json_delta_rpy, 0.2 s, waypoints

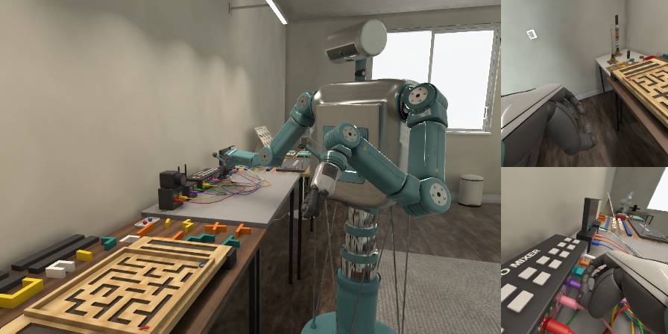R 161 -849 37, 34 -43 -84, -79 -61 0, 0, tips 18 43 104, 22 52 106, 7 45 61. L 539 239 190, 32 -27 -91, -65 -76 0, 10, tips 17 -29 106, 17 -65 108, 7 -44 74. Base. Camera 1048 770 436, -55 -81 -18, -83 56 0

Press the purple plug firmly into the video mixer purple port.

{"right": {"position": {"x": -0.8, "y": 0.6, "z": 5.0}, "rotation": {"roll": 0.2, "pitch": -0.1, "yaw": 0.2}, "grip": 0.08, "thumb": {"thumb_x": -1.0, "thumb_y": -14.0, "thumb_z": 3.0}, "index": {"index_x": -3.0, "index_y": 12.0, "index_z": 2.0}, "middle": {"middle_x": 0.0, "middle_y": -1.0, "middle_z": 8.0}}, "left": {"position": {"x": 0.0, "y": -0.8, "z": 0.3}, "thumb": {"thumb_x": 0.0, "thumb_y": -0.5, "thumb_z": -0.5}, "index": {"index_x": -0.1, "index_y": 0.2, "index_z": 0.0}, "middle": {"middle_x": 0.0, "middle_y": -0.1, "middle_z": 0.2}}, "base": {"forward": 0.0, "left": -0.1, "turn_left": 0.0}}
